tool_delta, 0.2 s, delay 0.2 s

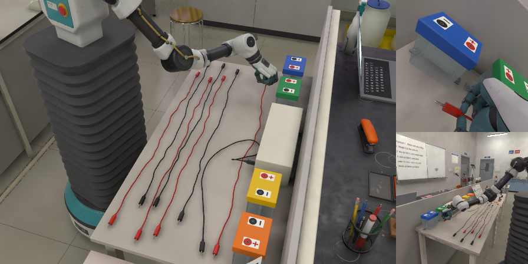R 299 980 1380, 2 100 2, 95 -1 -32, 0, tips 17 36 106, 20 53 107, 7 45 63, -10 42 56, -22 41 51. Base. Camera 1019, 0 67 74, 100 0 0

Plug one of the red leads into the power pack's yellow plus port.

R498470409495516520500t500504498i501495498m500500500r500500500l501499501 B500500500
